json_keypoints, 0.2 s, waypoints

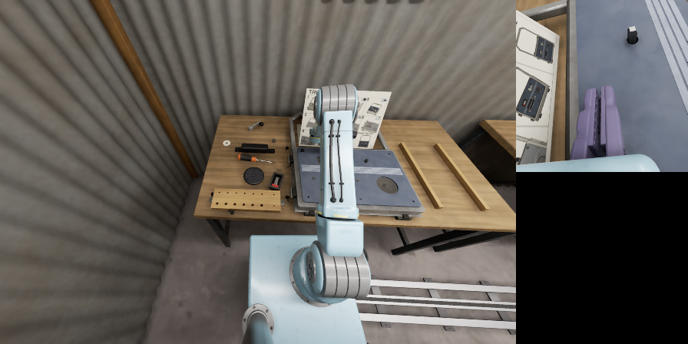R 590 -261 104, -4 -87 -49, -100 4 1, 3. Base. Head 0 55. Camera 12 185 740, 57 0 -82, 0 -100 0
{"arm": {"points": [595.0, -156.0, 162.4, 601.6, -261.0, 103.7, 578.4, -260.0, 103.9]}, "base": [0.0, 0.0, 0.000], "head": [0.000, 0.961]}

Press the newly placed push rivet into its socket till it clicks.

{"arm": {"points": [594.6, -155.8, 155.1, 603.2, -261.1, 96.7, 576.7, -260.0, 96.9]}}
